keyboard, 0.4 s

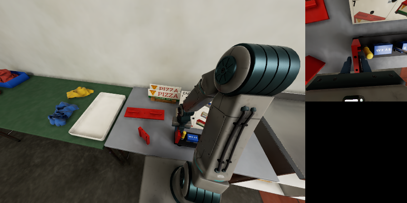R 180 648 338, 0 100 0, 98 -1 -19, 29. Base. Camera 782, 0 73 69, 100 0 0

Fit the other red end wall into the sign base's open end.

> a4 r35 q2
